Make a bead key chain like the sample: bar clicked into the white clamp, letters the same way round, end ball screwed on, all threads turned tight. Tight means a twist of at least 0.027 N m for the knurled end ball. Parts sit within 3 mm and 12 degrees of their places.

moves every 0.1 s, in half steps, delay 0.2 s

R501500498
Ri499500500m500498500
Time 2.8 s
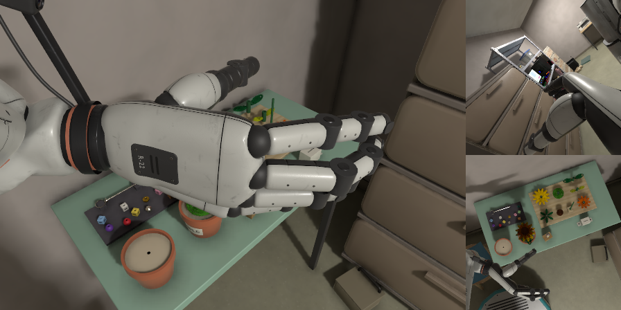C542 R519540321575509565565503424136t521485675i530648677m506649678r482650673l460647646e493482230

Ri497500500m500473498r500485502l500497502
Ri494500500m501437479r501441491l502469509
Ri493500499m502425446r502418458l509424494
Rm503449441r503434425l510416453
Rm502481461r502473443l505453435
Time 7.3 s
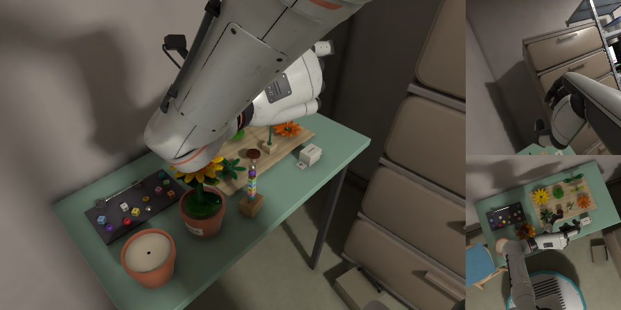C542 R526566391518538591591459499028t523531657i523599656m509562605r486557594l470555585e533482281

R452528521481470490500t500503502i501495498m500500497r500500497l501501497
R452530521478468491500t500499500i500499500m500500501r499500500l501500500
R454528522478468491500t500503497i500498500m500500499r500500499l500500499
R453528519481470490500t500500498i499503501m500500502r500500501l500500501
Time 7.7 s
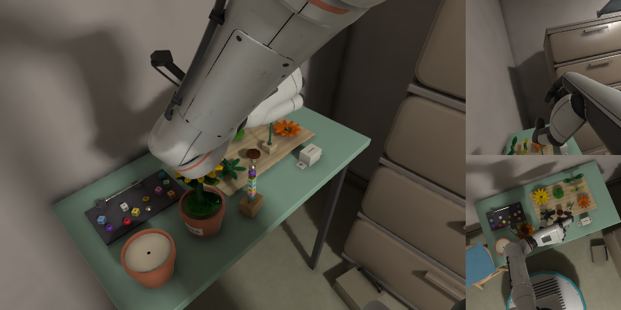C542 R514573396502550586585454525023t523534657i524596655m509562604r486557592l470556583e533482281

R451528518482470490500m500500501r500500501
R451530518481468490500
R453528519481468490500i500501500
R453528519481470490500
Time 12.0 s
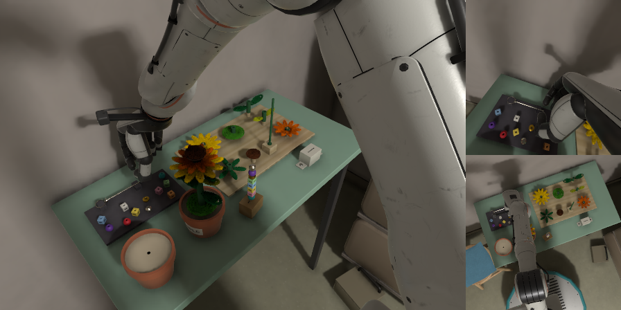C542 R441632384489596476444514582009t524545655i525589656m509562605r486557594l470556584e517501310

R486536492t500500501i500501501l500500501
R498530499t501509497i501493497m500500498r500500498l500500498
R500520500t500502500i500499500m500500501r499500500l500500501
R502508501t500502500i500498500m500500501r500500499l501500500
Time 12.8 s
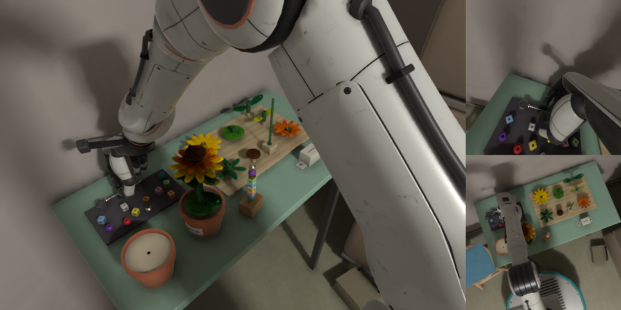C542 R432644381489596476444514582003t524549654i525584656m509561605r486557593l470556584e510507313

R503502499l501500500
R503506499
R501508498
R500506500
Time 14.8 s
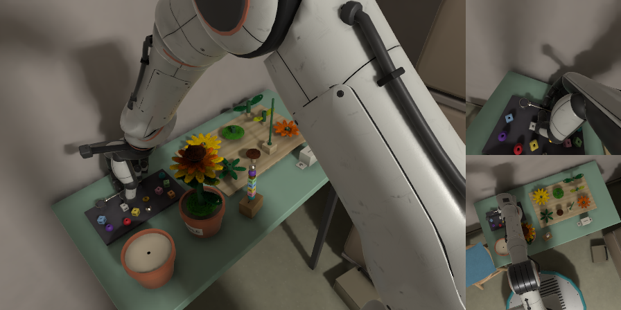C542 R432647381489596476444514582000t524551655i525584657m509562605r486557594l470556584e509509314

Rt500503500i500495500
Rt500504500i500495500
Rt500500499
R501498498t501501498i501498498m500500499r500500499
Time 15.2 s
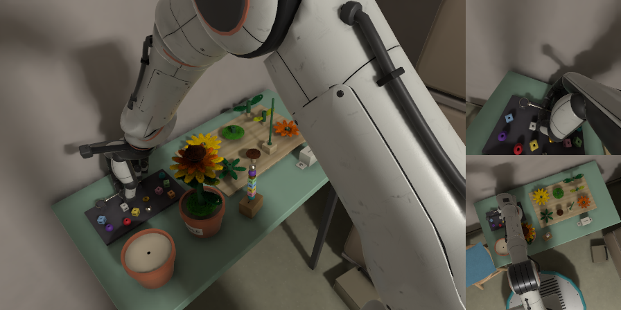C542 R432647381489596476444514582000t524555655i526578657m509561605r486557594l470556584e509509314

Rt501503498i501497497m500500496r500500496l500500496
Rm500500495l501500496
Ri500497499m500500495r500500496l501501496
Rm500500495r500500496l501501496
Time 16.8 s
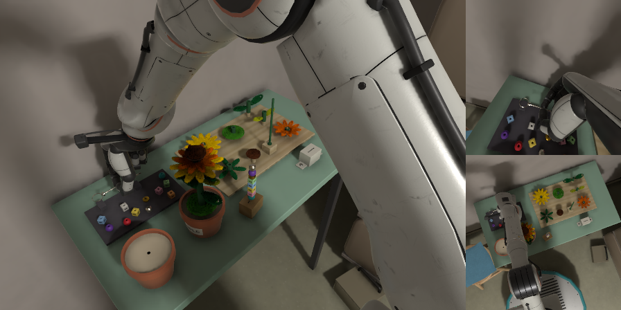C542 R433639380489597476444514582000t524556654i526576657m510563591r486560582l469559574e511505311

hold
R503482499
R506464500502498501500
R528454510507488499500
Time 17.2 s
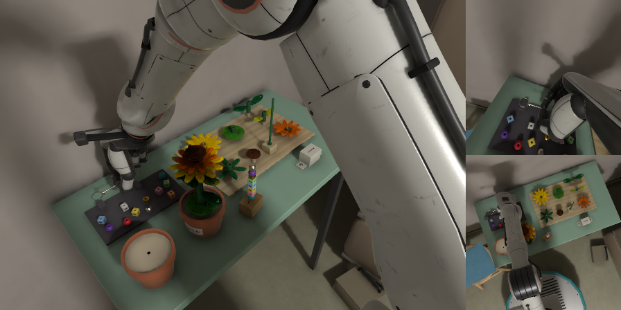C542 R433638380489596476445514582000t524556654i526576657m510563591r486560582l469559574e512504310

R552456520513478499500
R569460527518472499500
R577466528518470499500
R582472528520470498500
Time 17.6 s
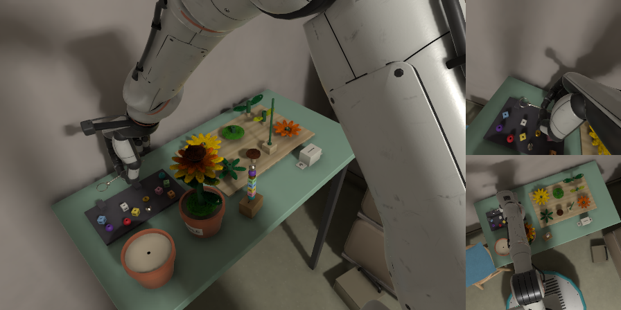C542 R438630382491598481438509578000t524556654i526576657m510563591r486560582l469559574e517499308

R583476529522470499500
R582478526522470499500
R584478527524472499500
R583480524523472501500
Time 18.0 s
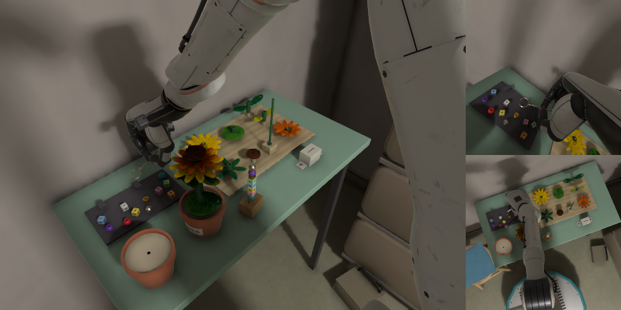C542 R455624389495600495422499563000t524556654i526576657m510563591r486560582l469559574e527494306

R582482522523472501500
R578484520525474502500
R578482520527476503500
R578484520527476503500
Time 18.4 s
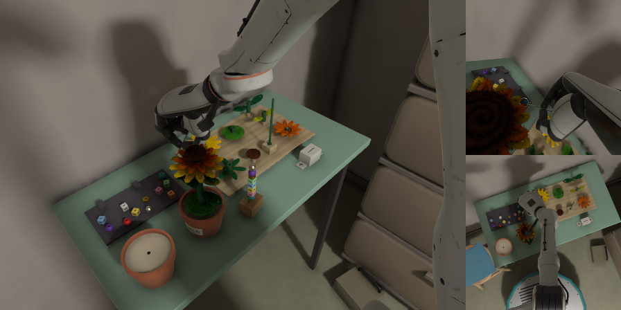C542 R473620395493599512411488544000t524556654i526576657m510563591r486560582l469559574e536491305

R577488518527476503500
R578490516527476503500
R579494514527478503500
R580496512528478501500
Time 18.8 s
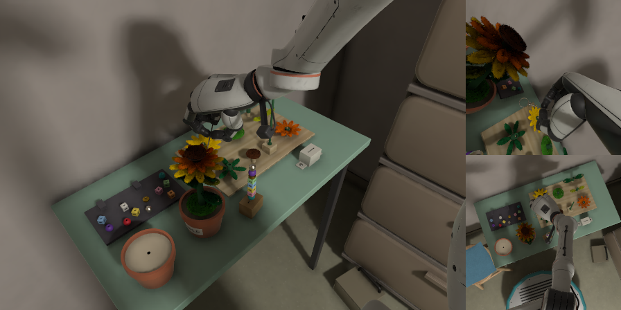C542 R489616401486594532405478523000t524556654i526576657m510563591r486560582l469559574e544489304

R579498509530478502500
R575498508530480502500
R573500507528480501500
R570502508527480503500
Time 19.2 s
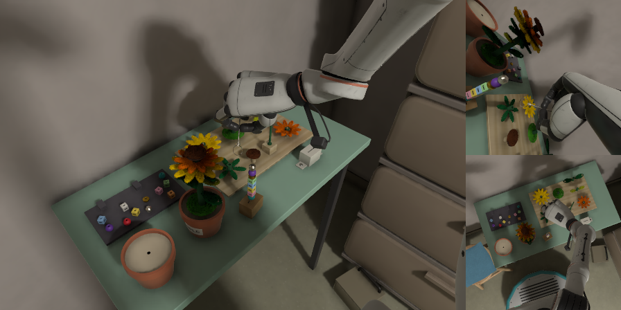C542 R506613405477584549404473502000t524556654i526576657m510563591r486560582l469559574e552490307

R570502508529480504500
R569502512531480504500
R566502513531482504500
R564506514531482504500
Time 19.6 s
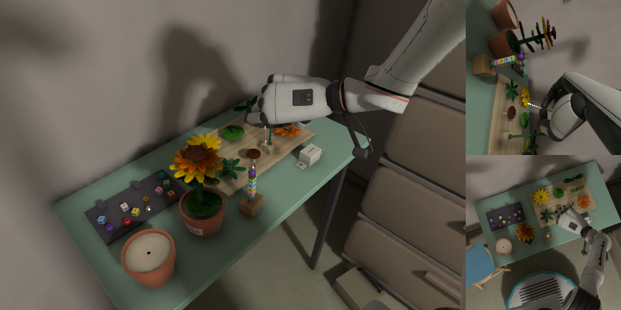C542 R521612408467570563406473481000t524556654i526576657m510563591r486560582l469559574e561494312

R561506515531482504500
R561508515531484504500
R560512512531484504500
R561518510533484505500
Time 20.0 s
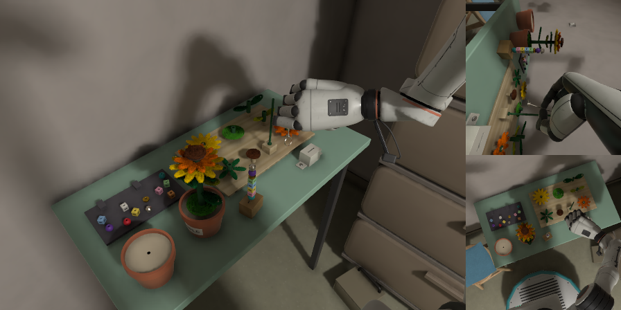C542 R535612412455552573410476462000t524556654i526576657m510563591r486560582l469559574e571502319

R557522509531486504500
R548528505526490505500
R534530501519492501500
R516528498509496499500
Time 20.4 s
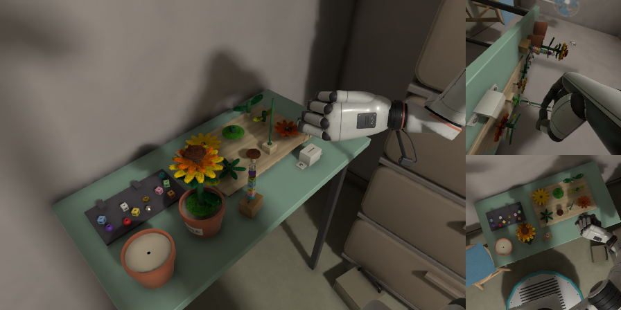C542 R547614415445532577417484447000t524556654i526576657m510563591r486560582l469559574e582513326

R505522498
R498512499
hold
hold
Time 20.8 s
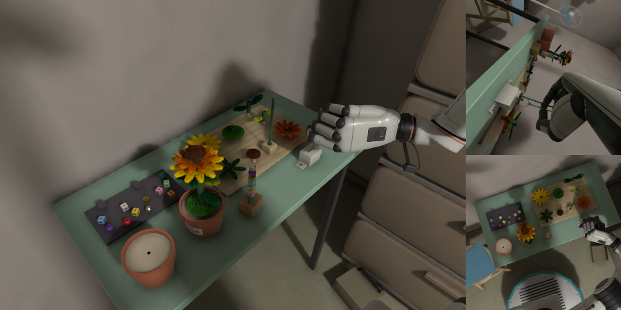C542 R552619415442524578419488443000t524556654i526576657m510563591r486560582l469559574e587521329

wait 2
R499498497
hold
R499498497
R499498497502500501500
hold
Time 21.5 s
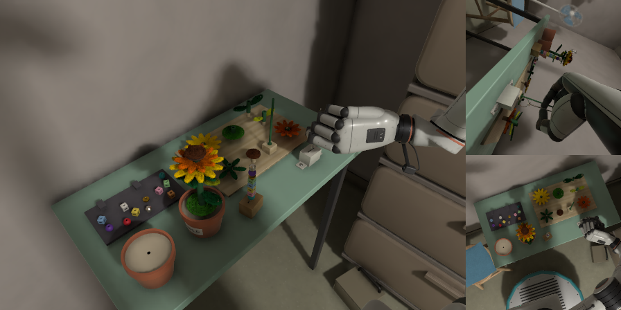C542 R552620415442525578419488443000t524556654i526576657m510563591r486560582l469559574e587521329

hold
hold
R498500499500498500500
R496504500
R496504500500498500500
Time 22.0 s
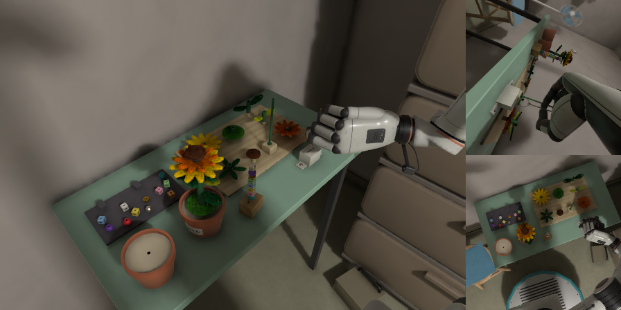C542 R552620415442524578419488443000t524556654i526576657m510563591r486560582l469559574e587521329

R496504500500498500500
R497504501500496500500
R497504501
R497502501
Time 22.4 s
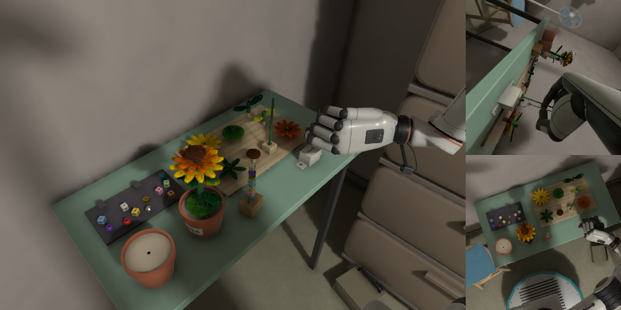C542 R551621415441524577420488442000t524556654i526576657m510563591r486560582l469559574e587523330

Rt500502499i501496497
R499500497
hold
R499500497
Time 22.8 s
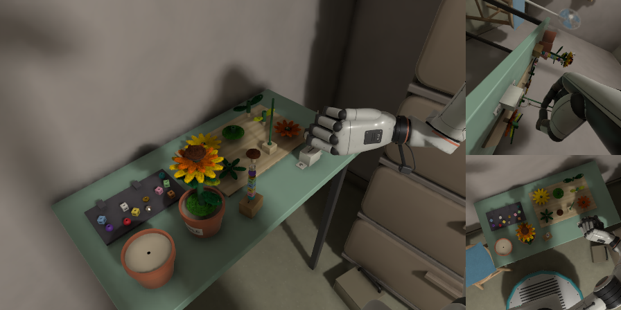C542 R551622416440524576420488441000t524556654i526576656m510563591r486560582l469559574e587524331

hold
R499500497
hold
R501500498
R500500500
R498500499
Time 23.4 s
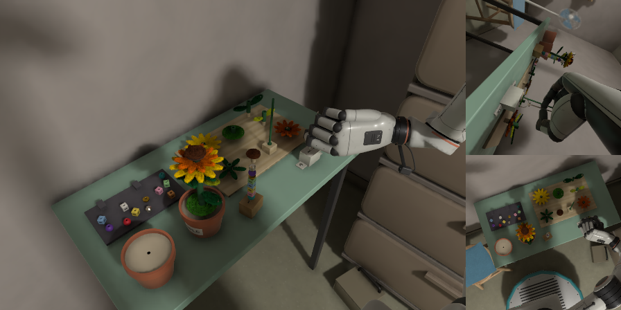C542 R551622416440524576420488441000t524556654i527575656m510563591r486560582l469559574e587524331

R499500497
R499504497t500503499i500497499
R501506498
R498508499
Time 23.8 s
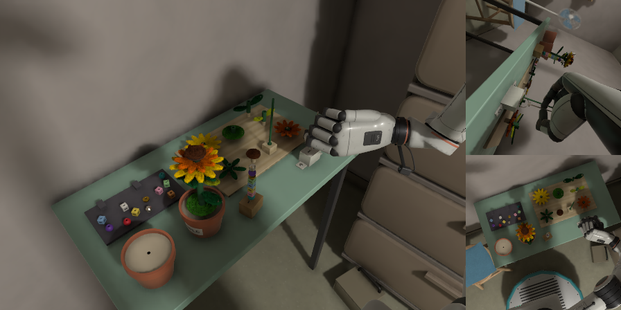C542 R551623416440524576420488441000t524556654i527575656m510563591r486560582l469559574e587525331

R498508499
R499508497
R501506498
R501508498
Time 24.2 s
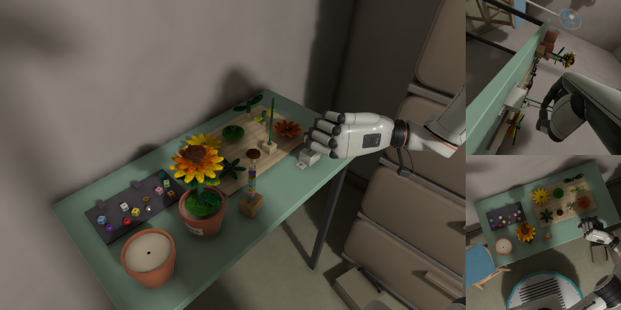C542 R551625416440524576420487441000t524556654i526576656m510563591r486560582l469559574e587526332

R498508499
R499508497
R499506497
R501504498
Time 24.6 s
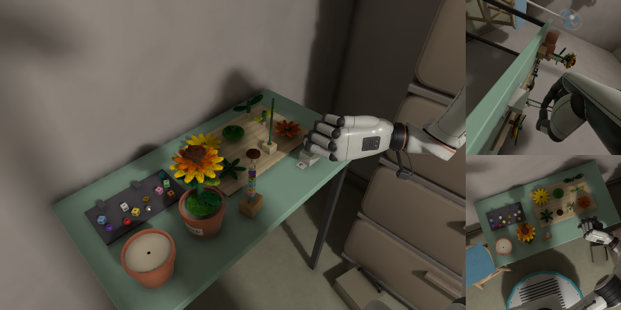C542 R551627416440524576420487441000t524556654i526576656m510563591r486560582l469559574e587528333

hold
hold
hold
Rt502508497i502493496m500500501r500500501l501499501
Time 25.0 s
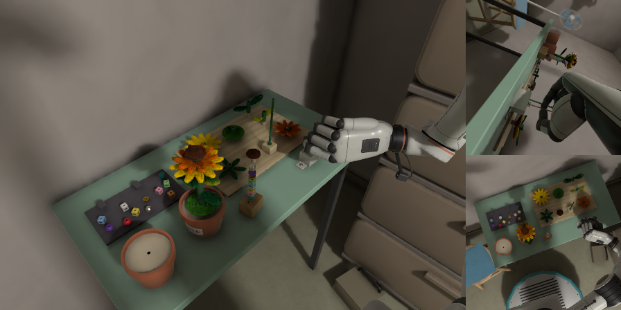C542 R551628416440524576420488441000t524556654i526576656m510563591r486560582l469559574e588528333

R498502499t503514494i503488493
R498504499t503517491i503484490r500501499
R499504497m500500498l500501499
R499506497i501483489r499501498l500501498
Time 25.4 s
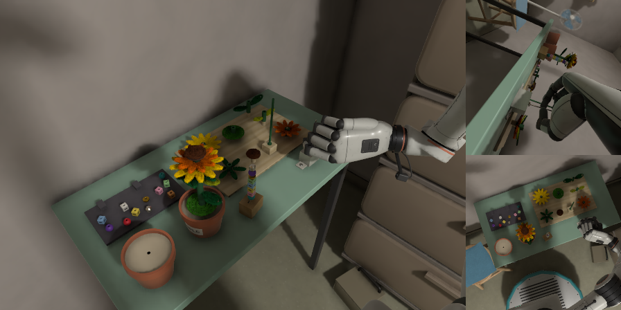C542 R551628416440524576420488441000t525558654i529576656m509563592r486559582l470558575e588529333

R499508497m500500498r499501498l500501498
R499508497
R499508497
R499510497
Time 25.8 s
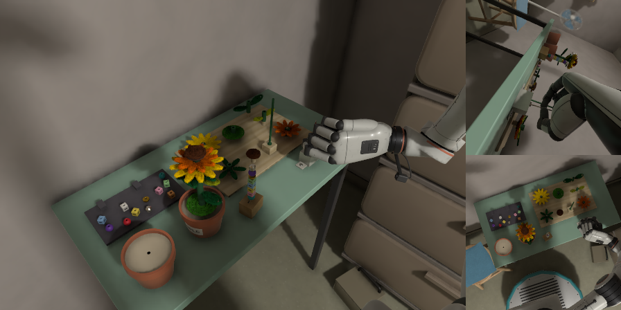C542 R551629416440524576420488441000t523559653i528576656m510563590r485561580l469559573e588529333

R499512497
hold
Rt506514493m500501499
hold
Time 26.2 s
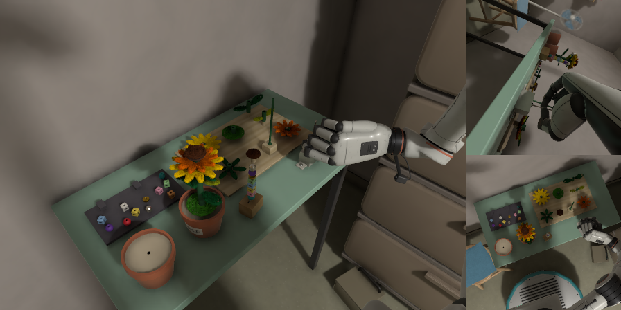C542 R551630416440524576420487441000t522559652i528576656m510563590r485561580l469559572e588530334

hold
R499504497
R499506497
R499506497
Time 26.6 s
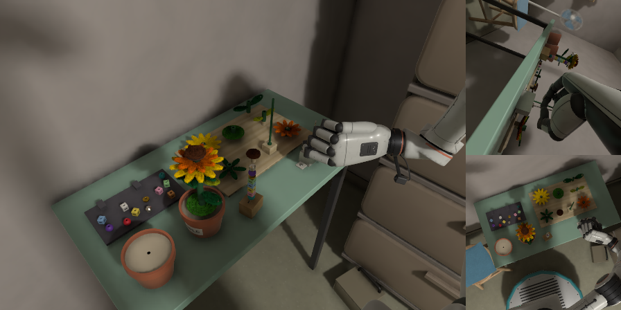C542 R551631416440524576420487441000t523559652i528575656m509564589r485561580l469559572e588531334

R497504503t505512495i501488493
R497506503t505509497i501491495m500499501l501500501
Rt504506499i499493497m500499502r500500501
Rt503503500i498495498m500499504r500499503l501499502
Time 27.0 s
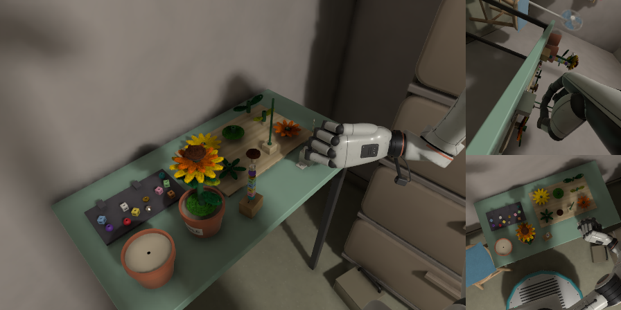C542 R551631415440524576420488441000t524560652i530573654m509564589r485561580l469559572e588531334

Rt503500501i499499500m500499505r500498504l501498503
Rt504499501m499499506r500498505l501498504
hold
R496508505m500500504r500499503l501499503
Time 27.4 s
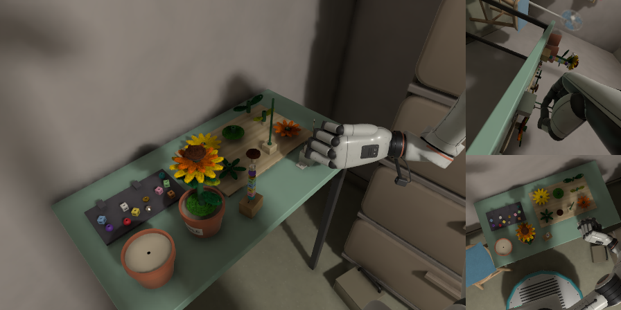C542 R551632415440524576420487441000t522560653i527573655m510562594r485559584l469557576e589531334

R496510505
R495512502
R494512504i500499500m500500502r500500501l500500501
R494510504
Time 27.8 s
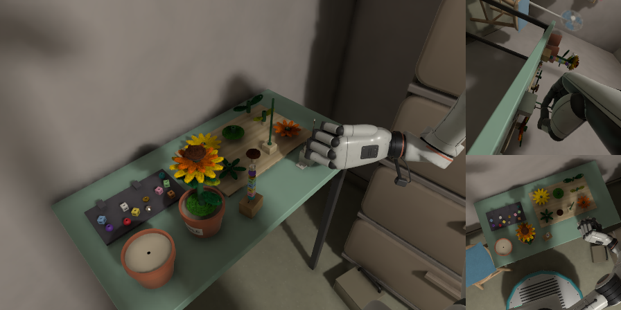C542 R551632415440524576420488441000t522559653i527574655m509562598r486558587l470556579e589532334

R494510504r500500501
R494508504
R495508502
R495508502
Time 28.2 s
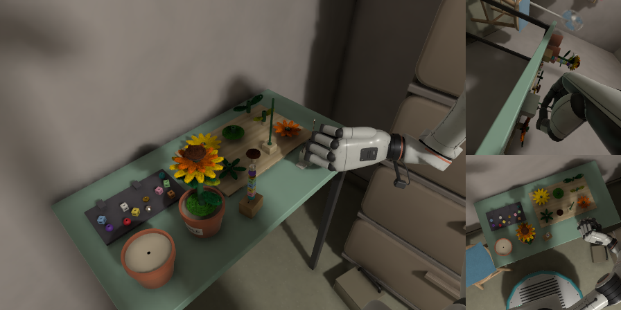C542 R551634415440524576420488441000t525557654i527575656m509562600r486558588l469556580e589533335

R495508502
R495508502
R496508500
R496508500t502503499i501496499
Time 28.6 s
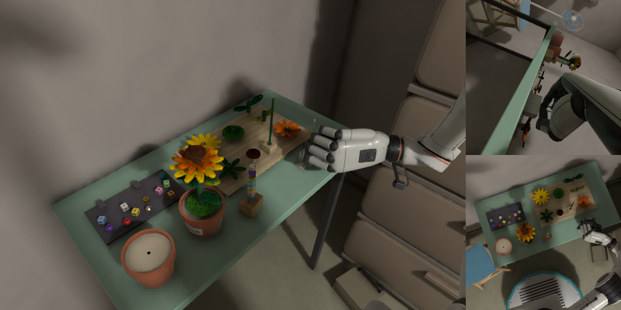C542 R551636415440524576420488441000t525557654i526575656m509562600r486558589l469556580e589534335

R496510500
R496510500t504504499i501495498m500500499r500500499l501501499
R496512500
R496514500t505505498i501494497m500500498r500500498
